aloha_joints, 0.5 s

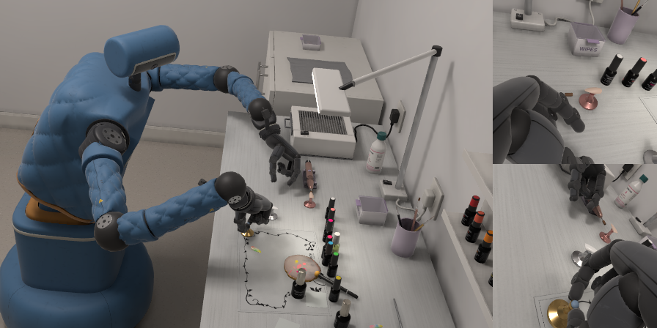R joints 84 74 -28 92 105 -87 -33, 616 -438 23, 2 5 -100, 64 77 5, 1, tips 16 33 107, 25 57 109, 6 44 65, -13 41 58. L joints 125 -5 -85 68 73 -53 103, 701 -232 42, -13 -74 -66, -97 -3 23, 16, tips 17 -24 124, 26 -69 125, 6 -44 75, -13 -41 66. Torso joints 20. Camera 562 -1590 941, 2 85 -53, 100 3 9
[2.174, -0.079, -1.492, 1.195, 1.278, -0.917, 1.797, 0.16, 0.017, -0.024, 0.124, 0.026, -0.069, 0.125, 0.006, -0.044, 0.075, -0.013, -0.041, 0.066, 1.467, 1.286, -0.492, 1.600, 1.838, -1.523, -0.581, 0.01, 0.016, 0.033, 0.107, 0.025, 0.057, 0.109, 0.006, 0.044, 0.065, -0.013, 0.041, 0.058, 0.020]

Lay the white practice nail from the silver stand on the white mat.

[2.174, -0.079, -1.492, 1.196, 1.278, -0.917, 1.797, 0.16, 0.017, -0.024, 0.123, 0.026, -0.069, 0.125, 0.006, -0.044, 0.075, -0.013, -0.041, 0.067, 1.466, 1.287, -0.492, 1.601, 1.838, -1.522, -0.581, 0.09, 0.017, 0.028, 0.107, 0.026, 0.064, 0.109, 0.006, 0.044, 0.074, -0.013, 0.040, 0.066, 0.020]
